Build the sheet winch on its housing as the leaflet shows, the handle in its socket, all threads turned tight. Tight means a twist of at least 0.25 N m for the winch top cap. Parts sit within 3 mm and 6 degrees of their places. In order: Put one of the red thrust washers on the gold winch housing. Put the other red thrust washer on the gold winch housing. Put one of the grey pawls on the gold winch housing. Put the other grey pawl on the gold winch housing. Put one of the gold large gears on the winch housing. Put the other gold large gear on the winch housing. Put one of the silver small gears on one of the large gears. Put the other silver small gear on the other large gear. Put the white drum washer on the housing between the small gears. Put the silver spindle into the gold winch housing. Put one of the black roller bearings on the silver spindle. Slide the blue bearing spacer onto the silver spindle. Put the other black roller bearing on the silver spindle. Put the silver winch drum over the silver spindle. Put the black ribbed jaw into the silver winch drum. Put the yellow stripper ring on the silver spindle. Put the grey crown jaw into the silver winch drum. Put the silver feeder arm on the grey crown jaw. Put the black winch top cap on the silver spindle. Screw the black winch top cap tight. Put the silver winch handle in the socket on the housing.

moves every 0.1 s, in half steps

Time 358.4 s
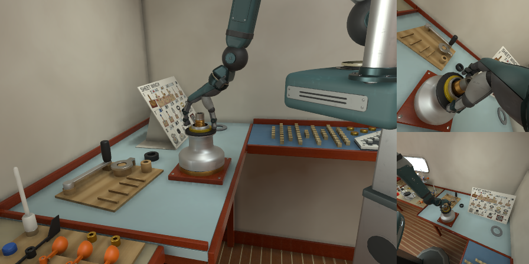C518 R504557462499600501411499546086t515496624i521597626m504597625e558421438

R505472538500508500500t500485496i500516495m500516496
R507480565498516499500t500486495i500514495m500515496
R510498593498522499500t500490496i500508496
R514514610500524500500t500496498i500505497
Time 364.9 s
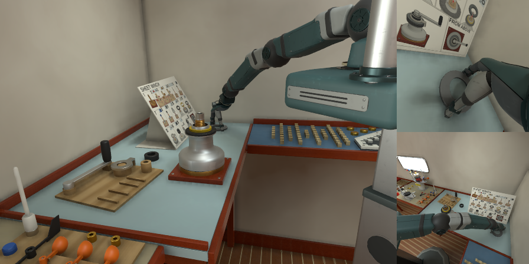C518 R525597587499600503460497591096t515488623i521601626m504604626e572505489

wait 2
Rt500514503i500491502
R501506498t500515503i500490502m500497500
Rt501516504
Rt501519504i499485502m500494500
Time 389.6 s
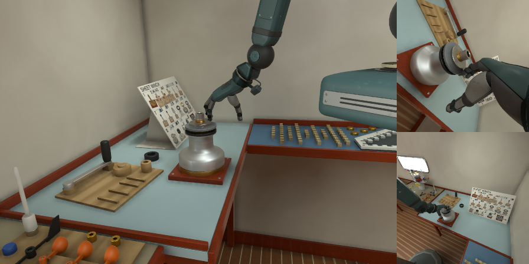C518 R525554470508592538402500522086t515496625i521596626m504597626e574422428

R495500509508492498500
R497500505504496498500
Ri500501499
R500500500500500500500
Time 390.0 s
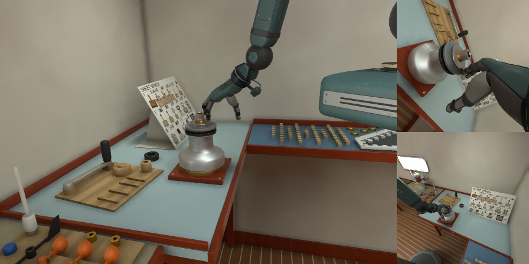C518 R524554472508591541402500517086t515496625i521596626m504597626e574423428

hold
hold
R502488501
R502478501
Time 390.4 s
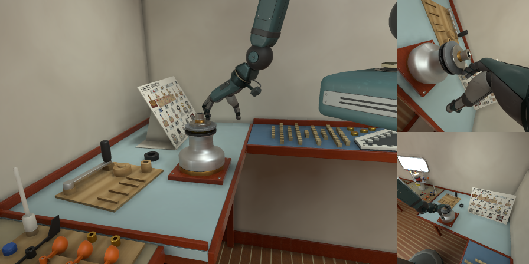C518 R524553472508591541402500518086t515496625i521597625m504597626e574422428

R501470498
R501472498
R500482500
hold
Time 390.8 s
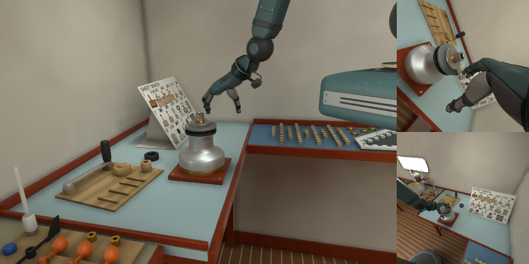C518 R524548471508591541402500518086t515496625i521597625m504597626e577419425

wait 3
Rm500499500
Rt500498500i498503501m500484497
Rt500495499i496506500m501460482
Rt500493499i495506499m501454463
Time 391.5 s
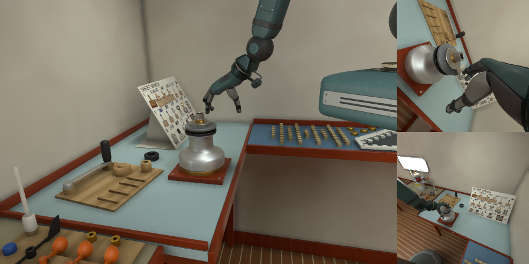C518 R524548471508591541402500518080t515494624i519601625m504577621e577419425

Rt500494498i496504498m502467455
Rt500496499
hold
Rm500499495
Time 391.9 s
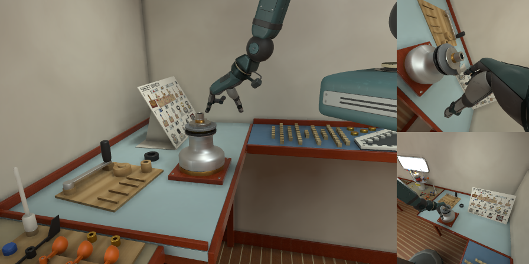C518 R524548471508591541402500518070t515488623i516601625m506544576e577419425

hold
hold
hold
R486500508t500513501i500493500
R470500519t500516501i500489500
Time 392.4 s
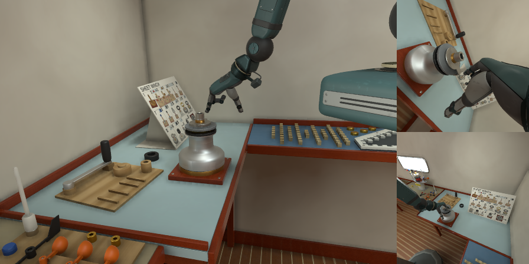C518 R523548472507591541402500518066t515491624i515600626m506544574e577419425

R441504534498500499500i500489500
R417512547496500500500t500505500i500497500
R399520553494500501500t500515500i500487500m500500498
R393528551494502501500t500501500i500499500m501500500
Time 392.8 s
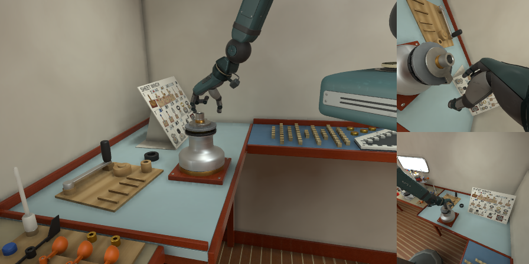C518 R508551481508592539402501518044t515506624i515587626m506544574e570426430

R393536544492502502500m500500501
R391546539492504502500
R394556531493504503500
R395566522492502505500
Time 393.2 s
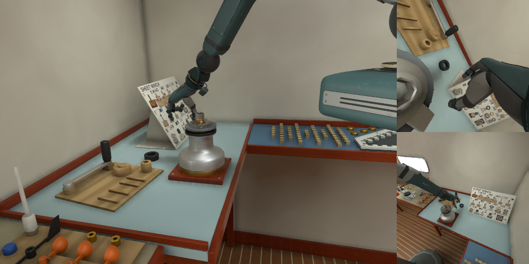C518 R486560490508594533402502520047t515505624i515589626m506544574e558443436

R397572514493502503500
R400574506493500503500
R406574501495500504500
R415570497497498505500
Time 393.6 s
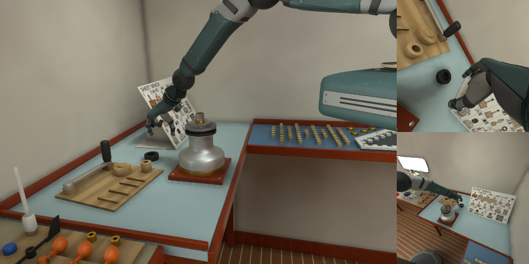C518 R465575492507596528402501520047t515505624i515589626m506544575e547467438

R438554494
R462536493
R483518497
R495506497
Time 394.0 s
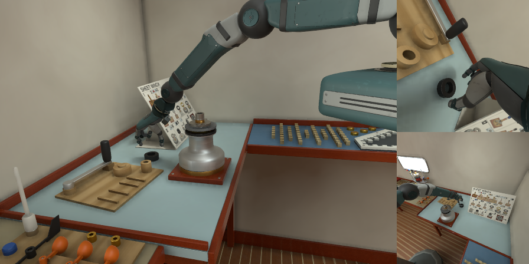C518 R456583491506596527402500519047t515505624i515589626m506544575e544482437

hold
R498500499500500500500
hold
R500500500
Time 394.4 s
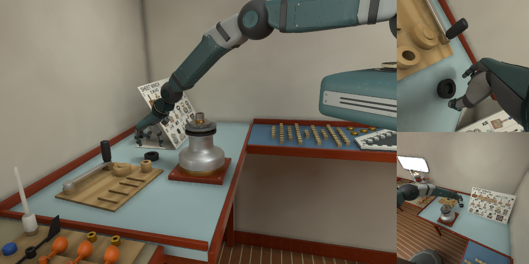C518 R456584491506596527402500519047t515505624i515589626m506544575e544482437

R500502500
R500516500
R501532498
R500542500
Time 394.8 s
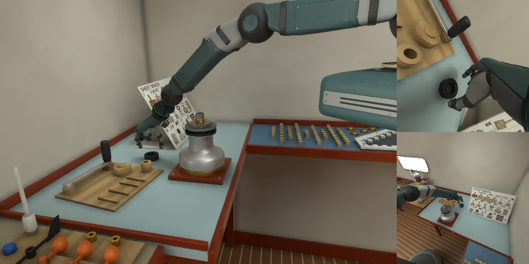C518 R456587491505596527402500519047t515505624i515589626m506544575e544485437

R501544498
R501538498
R500528500
R500516500
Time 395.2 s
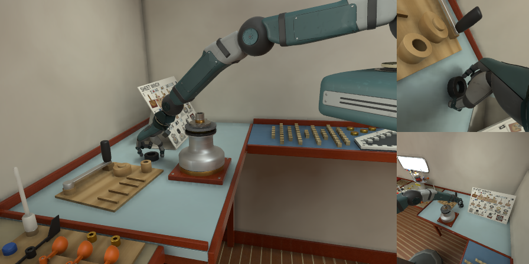C518 R456595491505596527402500519047t515505624i515589626m506544575e544493437

hold
hold
Rt500506500i500496500
hold
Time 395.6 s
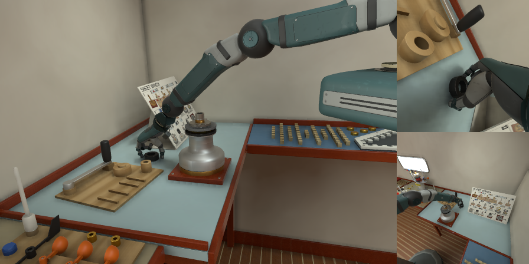C518 R456595491505596527402500519043t515507624i515587626m506544575e544494437

Ri500496500
Rt500505500i500496500
Rt500504500i500496500
Rt500504500i500496500
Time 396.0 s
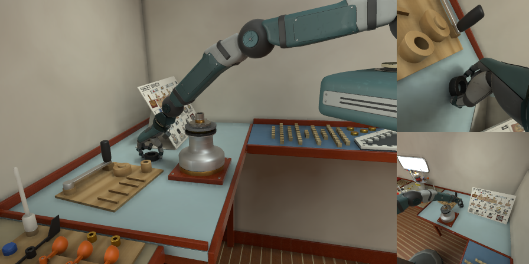C518 R456595491505596527402500519035t515513624i515582626m506544575e544494437

Rt500503500i500495500
Rt500499500i500499500
Rt500503500i500496500m500500499
Rt500508499i500493499m500500497
Rt501511499i501490499
Rm500500497
Rt501512499i501489499m500500497
Rm500500497
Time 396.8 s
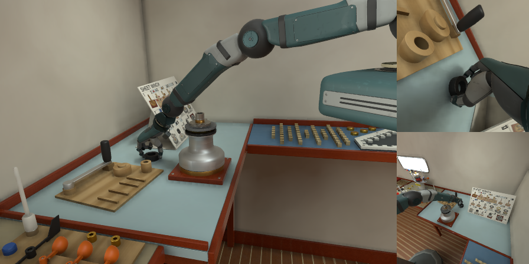C518 R456595491505596527402500519033t515514624i516580625m506544570e544494437

Rm500500497
R500496500m500500497
R500484500
R504468498m501500497
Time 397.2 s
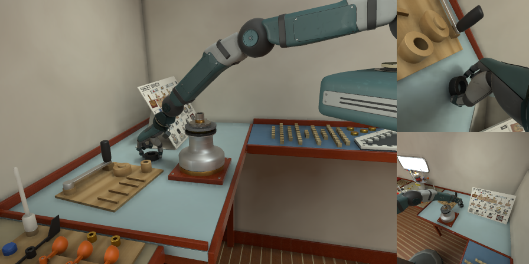C518 R456594491505596527402500519033t515515624i516580625m506544567e544493437

R514450492
R526436485m500500497
R544418475498500499500
R561406465
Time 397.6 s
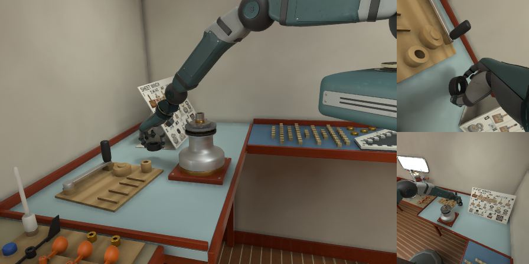C518 R461582488505596527402500519033t515515624i516580625m506544563e545473436

R573396458
R579392455498500496500
R579392455
R579394455m500501499
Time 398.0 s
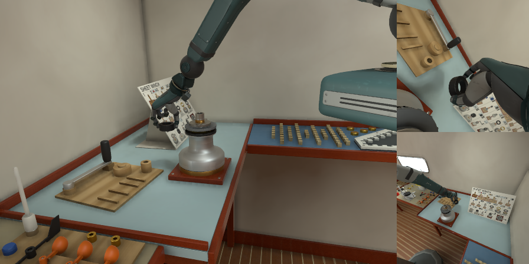C518 R476560479506596527402501519033t515515624i516580625m506544563e554444431

R585398449
R590408445
R594438443500500500500
R591470444
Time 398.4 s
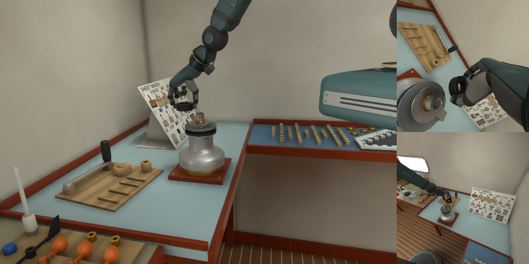C518 R495541467505596527402500519033t515515624i516580625m506545562e569423422

R567496459500500500500
R540510478
hold
R504506498
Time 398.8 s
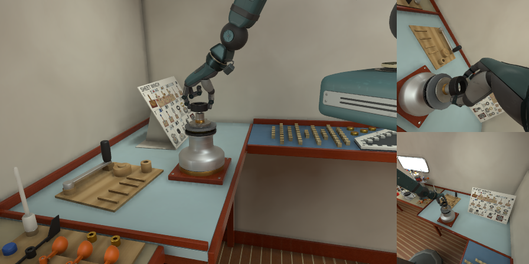C518 R504542461505596528402500519033t515515624i516580625m506545562e574418419

hold
hold
R500506500
R501514498
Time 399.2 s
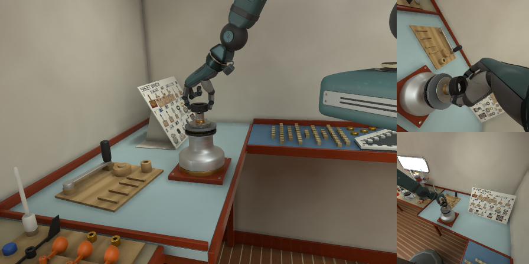C518 R504542461505596527402500519033t515515624i516580625m506545562e574418419

R503516499
R501512498
R500506500
hold
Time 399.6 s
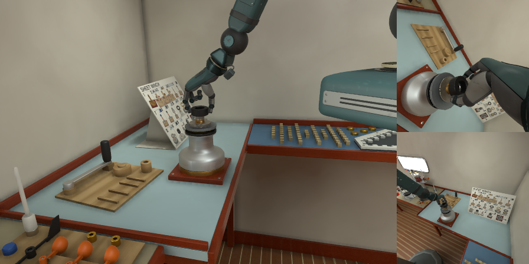C518 R505545461505596527402500519033t515515624i516580625m506545562e572420420

hold
hold
R500508500
R500516500
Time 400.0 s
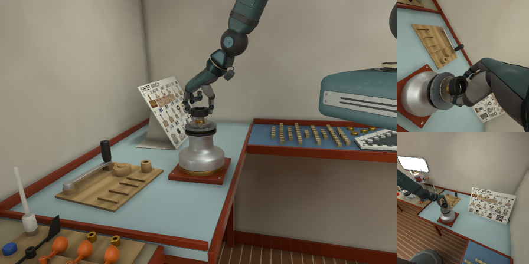C518 R505546461505596527402500519033t515515624i516580625m506545562e572420420

R500520500
R500518500
R501512498
hold
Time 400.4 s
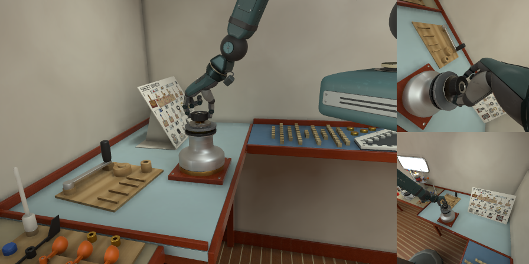C518 R504549461505596527402500519033t515515624i515580625m506545562e570422421

hold
R501500503492512502500
R501500506482524506500
R502500508473536509500
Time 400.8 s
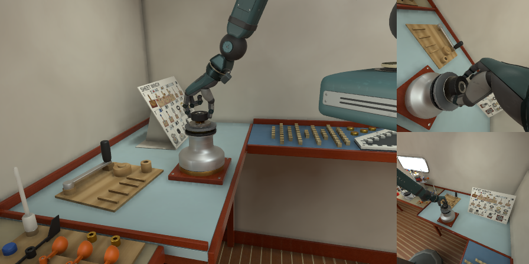C518 R504549461505598519405500530033t515515624i516580626m506545562e570422422

R502500508469544512500
R502502508470548514500
R505502508471548517500
R506502506473548521500
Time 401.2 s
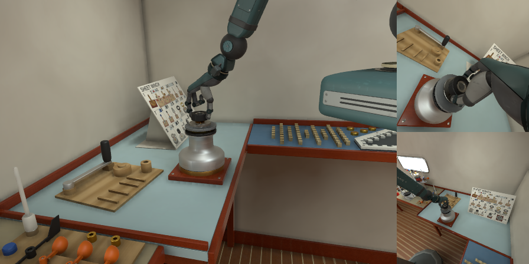C518 R504549462497600496420500561033t515515624i516580626m506545562e570422423

R507502504474548524500
R509502505474548526500
R510504504476546527500
R511504502478544531500
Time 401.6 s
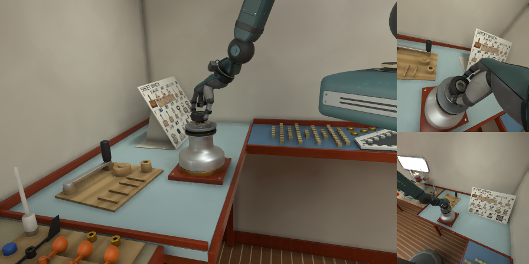C518 R505549462474595484445500584033t515515624i516580626m506545562e571423424

R511504502481544535500
R512506500480542540500
R510506499484538542500
R510506499489530538500
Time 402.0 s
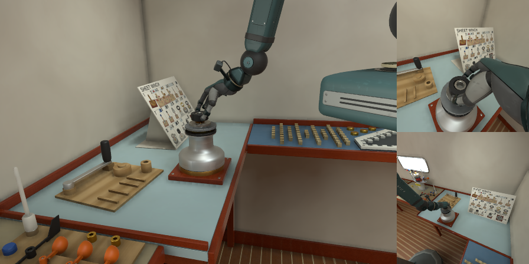C518 R505550462444581483471500596032t516516624i516581626m506545562e569425427

R508504498491522530500
R506504499496512518500
hold
R503500499
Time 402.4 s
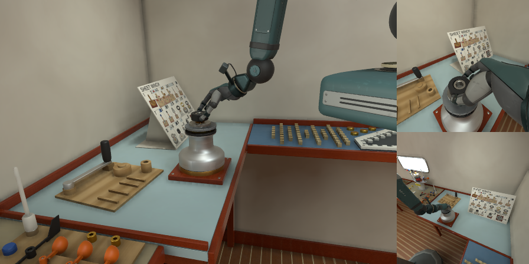C518 R506550462434574486479500598033t516515624i516581626m506545562e567428429

hold
Rt500507499i500491499
Rt500502500i500497500
Rt500499500i500501500
Rt500497500i500503500
Rt500495500i500505500
Rt500490500i500508500m500499505
Rt499492500i499504500m500498507
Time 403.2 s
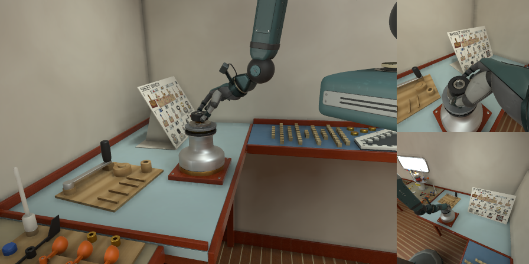C518 R506550462434574486478500598044t516508624i516589626m506544565e567428429

Rm500498508
R500500500501498498500t499499500m500500506
R497500501505492491500m500501505
R497500501513484482500
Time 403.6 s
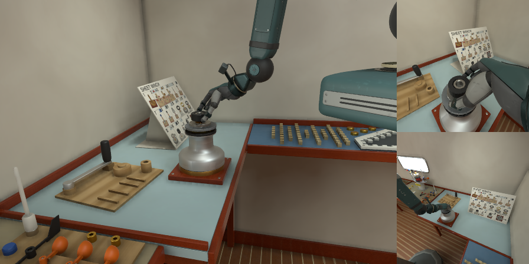C518 R506550462438577485475498597046t515505624i515589626m506543573e567428428

R496498500523470470500
R494498499531460461500
R493498496533452457500
R493500496532450456500
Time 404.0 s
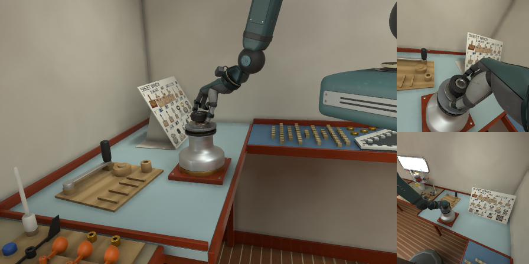C518 R506551462466593490446489583046t515505624i515589626m506544574e569425426

R493502496531448458500
R493500496530448460500
R495500497523458470500
R501500498515470479500
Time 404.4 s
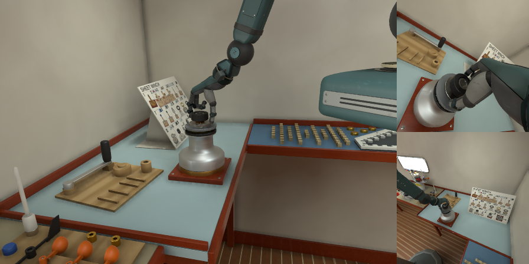C518 R506551461492600501420493559046t515505624i515589626m506544574e570423424

R519502500507486488500
R535500505502500497500
R541500506500506500500
R539500505500506500500i500495500
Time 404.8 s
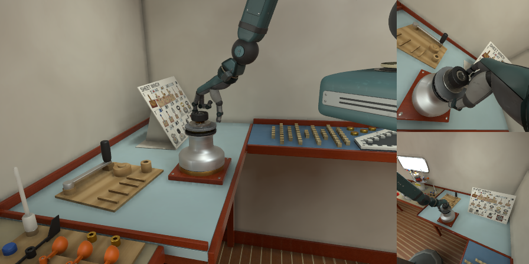C518 R512551463496600503419495558049t515505624i514595625m506544574e572422424

R536500499500504500500i501492501
R534500490500504500500i501491501
R530500481i502490501
R524500473500498500500i503490501
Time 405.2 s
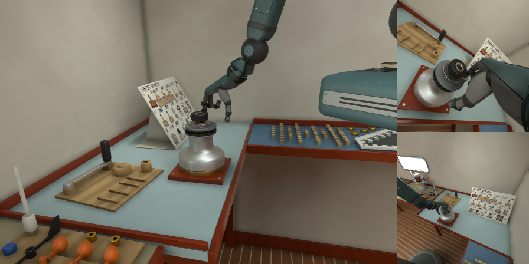C518 R518551462495600503420494560047t515505624i513589625m506544574e575420424

R514500466500496500500
R506502464500494500500i504494501
R495504462500492500500i504498501
R485504463499490497500i504502500
